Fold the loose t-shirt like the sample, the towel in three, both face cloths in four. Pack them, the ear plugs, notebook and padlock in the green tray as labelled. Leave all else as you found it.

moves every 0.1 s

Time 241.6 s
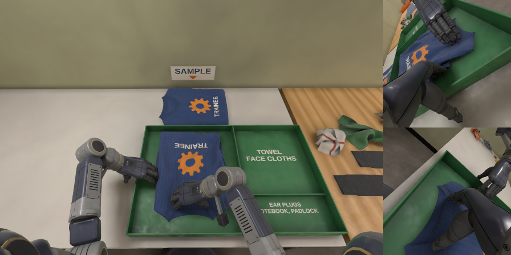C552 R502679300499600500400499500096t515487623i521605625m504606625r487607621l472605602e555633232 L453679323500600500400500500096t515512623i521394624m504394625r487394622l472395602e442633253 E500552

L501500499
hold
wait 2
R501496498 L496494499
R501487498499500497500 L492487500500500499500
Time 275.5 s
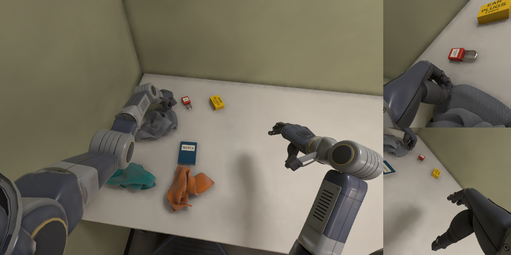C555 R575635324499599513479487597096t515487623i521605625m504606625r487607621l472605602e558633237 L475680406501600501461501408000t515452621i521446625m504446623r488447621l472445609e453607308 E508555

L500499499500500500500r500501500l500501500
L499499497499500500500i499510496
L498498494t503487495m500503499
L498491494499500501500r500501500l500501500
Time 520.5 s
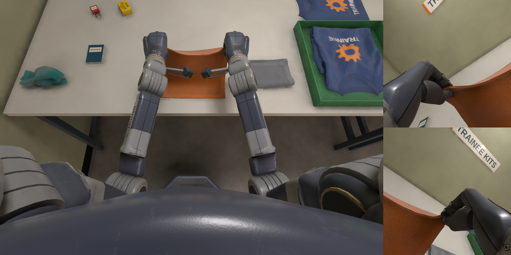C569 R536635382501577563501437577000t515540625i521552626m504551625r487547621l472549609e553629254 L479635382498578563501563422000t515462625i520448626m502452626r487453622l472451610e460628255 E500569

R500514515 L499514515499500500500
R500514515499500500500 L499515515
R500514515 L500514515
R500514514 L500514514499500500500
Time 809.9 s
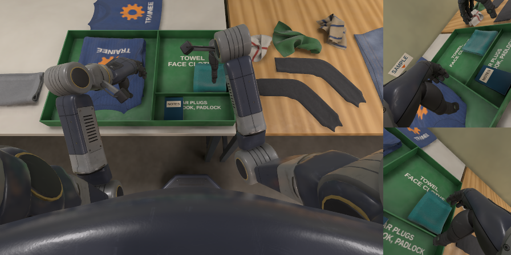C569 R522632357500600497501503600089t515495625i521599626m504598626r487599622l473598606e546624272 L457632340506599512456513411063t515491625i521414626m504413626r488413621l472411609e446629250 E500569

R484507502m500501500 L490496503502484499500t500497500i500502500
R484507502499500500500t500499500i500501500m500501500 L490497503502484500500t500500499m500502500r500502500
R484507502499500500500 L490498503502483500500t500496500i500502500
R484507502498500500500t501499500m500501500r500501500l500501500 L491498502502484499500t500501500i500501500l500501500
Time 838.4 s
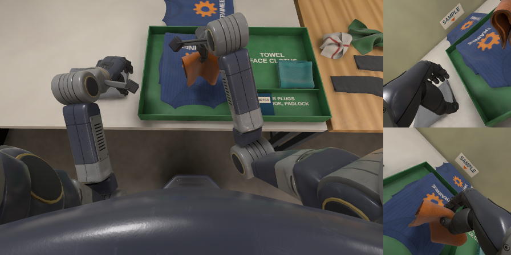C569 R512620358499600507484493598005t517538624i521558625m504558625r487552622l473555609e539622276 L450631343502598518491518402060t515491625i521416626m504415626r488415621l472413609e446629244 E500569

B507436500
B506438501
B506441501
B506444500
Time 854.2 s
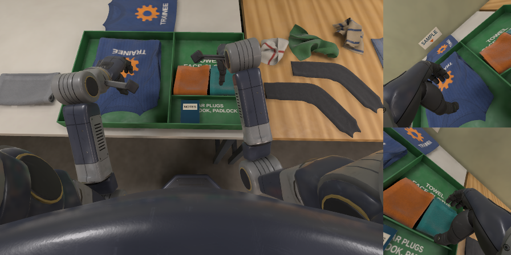C569 R529635356500600503503497600079t515500624i521594625m504594625r487595622l472596607e548626266 L451631343502598518491518402060t515491625i521416626m504415626r488415621l472413609e450629245 E500569

B500501500
B499506500
B498512500
B497518499
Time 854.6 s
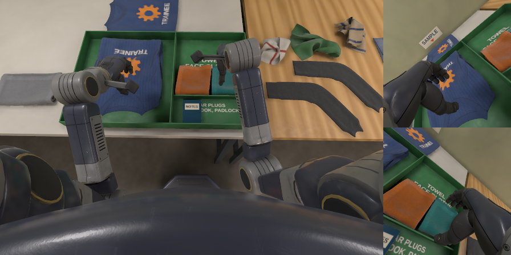C569 R529635356500600503503497600080t515500624i521594625m504594625r487595622l472596607e548626265 L450631342502598518491518402060t515491625i521416626m504415626r488415621l472413609e450629245 E500569

B496523499
B496529499
B495535500
B494540499
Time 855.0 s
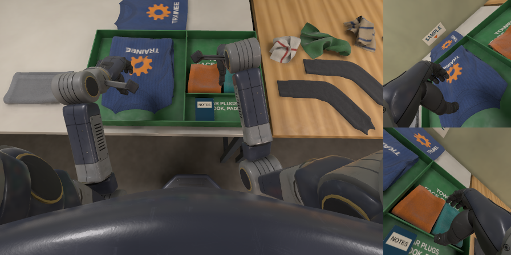C569 R529635356500600503503497600080t515500624i521594625m504594625r487595622l472596607e550626266 L450631342502598518491518402060t515491625i521416626m504415626r488415621l472413609e451629245 E500569

R498499499 B493545499
B492550499
B492554499
B491557498
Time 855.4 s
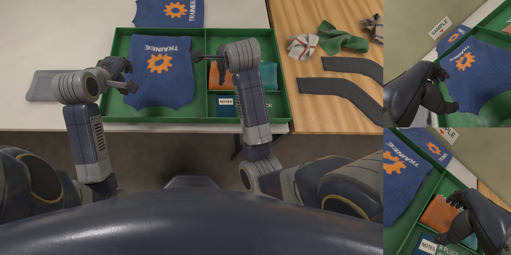C569 R529635356500600503503497600080t515500624i521594625m504594625r487595622l472596607e551626266 L450631343502598518491518402060t515491625i521416626m504415626r488415621l472413609e453629245 E500569

B491560498
B490563499
B490565499
B490567498
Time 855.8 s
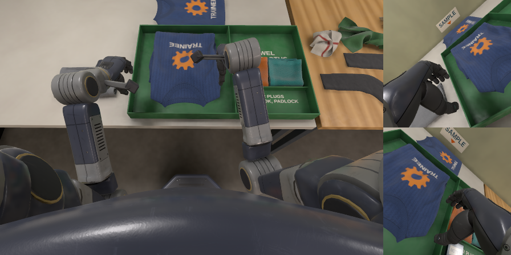C569 R529635356500600503503497600080t515500624i521594625m504594625r487595622l472596607e552626266 L450631343502598518491518402060t515491625i521416626m504415626r488415621l472413609e453629245 E500569

B490569498
B489569499
B489569499
B489569498
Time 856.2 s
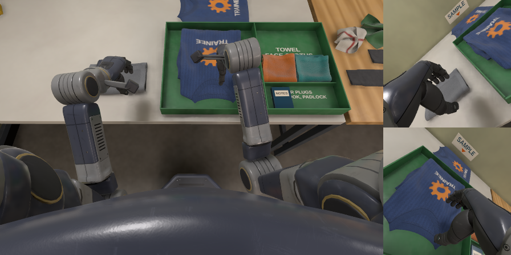C569 R529635356500600503503497600080t515500624i521594625m504594625r487595622l472596607e552626266 L451631343502598518491518402060t515491625i521416626m504415626r488415621l472413609e454629245 E500569

B489569498
B490567498
B490564499
B491562499
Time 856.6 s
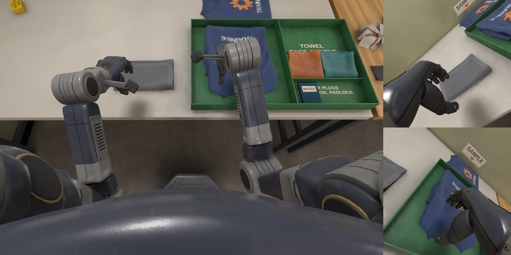C569 R529635356500600503503497600080t515500624i521594625m504594625r487595622l472596607e552626266 L451631343502598518491518402060t515491625i521416626m504415626r488415621l472413609e454629245 E500569

B491560498
B491556498
B492552499
B493548499
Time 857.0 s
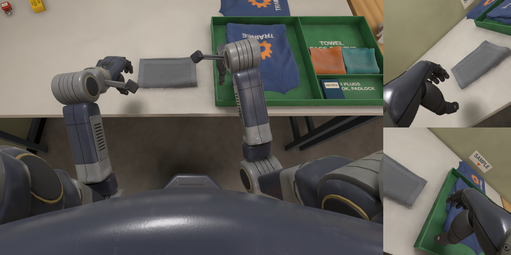C569 R529635356500600503503497600080t515500624i521594625m504594625r487595622l472596607e551626266 L451631343502598518491518402060t515491625i521416626m504415626r488415621l472413609e453629246 E500569

B493543499
B494538499
B495533499
B496527500
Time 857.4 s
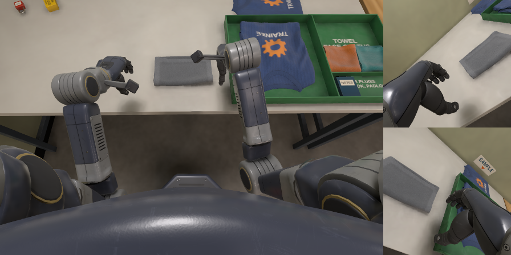C569 R529635356500600503503497600080t515500624i521594625m504594625r487595622l472596607e550626266 L451631343502598518491518402060t515491625i521416626m504415626r488415621l472413609e452629245 E500569

B497521500
B498516500
B498510499
hold
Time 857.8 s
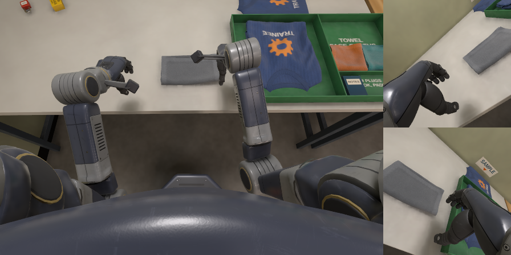C569 R529635356500600503503497600080t515500624i521594625m504594625r487595622l472596607e549626266 L451631343503598518491518402060t515491625i521416626m504415626r488415621l472413609e451629245 E500569

hold
hold
hold
hold
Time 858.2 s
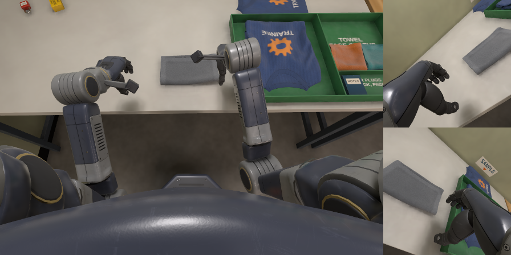C569 R529635356500600503503497600080t515500624i521594625m504594625r487595622l472596607e548626265 L450631343502598518491518402060t515491625i521416626m504415626r488415621l472413609e450629245 E500569

hold
R501499500500499500500t500499500m500501500 L505501502499501500500t500501500i500499500m500499500r500499500l500498500
R502500501499497500500t500498500i500501500r500501500l500501500 L512503506498502500500t500504500i500496500m500497500r500497500l500497500
R503502503499495500500m500501500 L518505511496502501500
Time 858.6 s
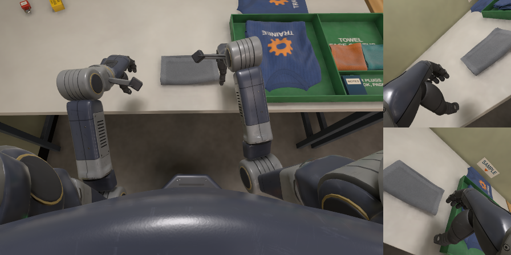C569 R529636357500600502500498600082t515498624i521595625m504595625r487595622l472595607e548626266 L454632345502599515489515402064t515493625i521413626m504413626r488413621l472410609e449629247 E500569

R503504504499494500500i500502500m500502500r500502500l500502499 L522508514495503501500t500505500i500495500m500496500r500496500l500497499
R502506504499494500500r500501500l500502499 L522510514495504501500m500496500r500496500l500497499
R501507503499493500500t501499500m500502500r500501500l500503499 L521511513496504501500t500505500i500495500m500495500r500495500l500495498
R501508502499493500500r500501500 L519512512496503501500
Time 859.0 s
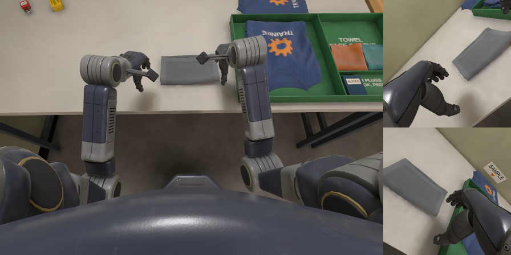C569 R530638359500600500489500599084t515497624i521596625m504597625r487597622l472597606e549626267 L463637351501600508484508402075t515498625i521408626m504408626r487408621l472407608e443628256 E500569

R501510502498494500500t500498500i500501500m500501500r500502500 L518513511495503501500t500505500i500495500m500495500r500495500l500495498
R501512503498494500500 L517514510495504501500
R501512503499493500500i500502500m500501500l500501499 L516515510495504501500t500505500i500496500m500495500r500495500l500495498
R500512503499493499500 L514516510496503500500
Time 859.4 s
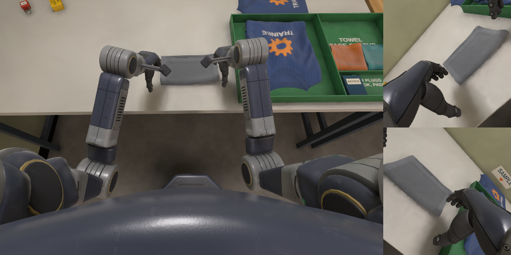C569 R530644360501600498479502598088t515496624i522598625m504598625r487598622l472598605e549626268 L470643355500600499478499402086t515504625i521403626m504403626r487402621l472402606e441627264 E500569

R499514502498494499500t500499500m500502500r500501500l500502499 L512516509496503500500t500503500i500497500m500497500r500497500
R498515503498497500500 L511518507496502501500l500499499
R496518503498499500500t500498500i499501500m500502500r500502500 L510520506497501501500t500501500m500498500l500498499
R493522502497500499500 L509522506497500500500r500499500
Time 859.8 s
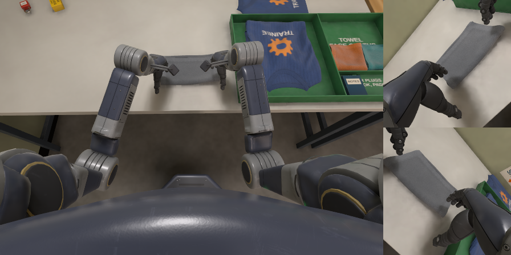C569 R529652362501600494475506597091t515494624i521599625m504600625r487600622l472600605e549626268 L475652359498600493476493403091t515506625i521400626m504400626r487400621l473402605e440625269 E500569

R491523502497500499500i500501500 L508522506497500500500i500499500
R492519502498500499500 L506519504498500501500
R493514500 L503514502t500501500
R496508499499500500500 L501506500500500500500
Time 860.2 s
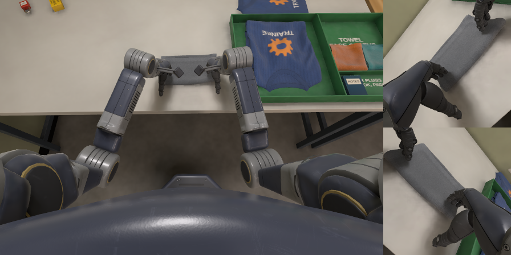C569 R525660362503599490475510596092t515493624i521600625m504600625r487600622l472600605e549625269 L477660360497599490476490403092t515507625i521399626m504400626r487400621l472400605e441625271 E500569

hold
L500499499
hold
L500500499
R500501499 L501501499
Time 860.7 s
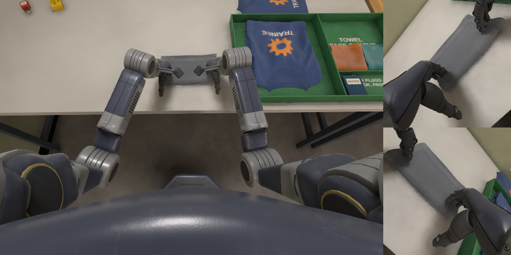C569 R525660362503599490475510596092t515493624i521600625m504600625r487600622l472600605e548625269 L477660360498599490476490403093t515507625i521399626m504400626r487400621l472400605e441625271 E500569

R500502499 L501502499
R500502499 L500503499
R500502499 L500503499
R500503499 L500503499
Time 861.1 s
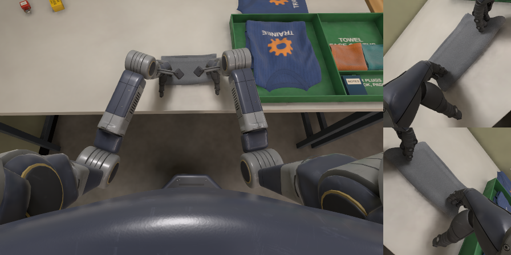C569 R525661362503599490475510596092t515493624i521600625m504600625r487600622l472600605e549625269 L477661361498599490476490403093t515507625i521399626m504400626r487400621l472400605e441625271 E500569

R501503499 L500502499
R501503499 L500502499
R500503499 L500503500
R500502499 L501503500
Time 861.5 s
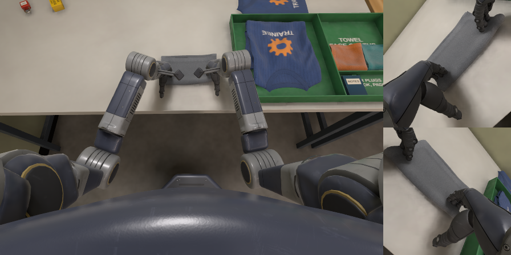C569 R526663362503599490475510596092t515493624i521600625m504600625r487600622l472600605e549626269 L477663361498599490476490403093t515507625i521399626m504400626r487400621l472400605e441625270 E500569

R500502499 L501502499
R500503499500501500500 L500503499499500500500
R500504499 L500504499
R501504499m500501500 L500504499
